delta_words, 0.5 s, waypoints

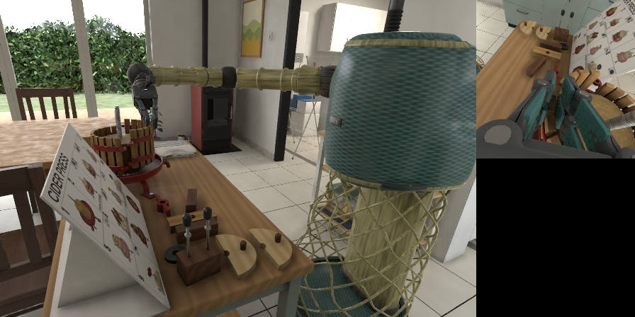R -283 211 903, 37 57 -73, -90 1 -44, 13. Camera 1239, 2 35 94, 100 -4 0

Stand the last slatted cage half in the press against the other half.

R right 1 down 15 cw 1 tipright 1 close 12
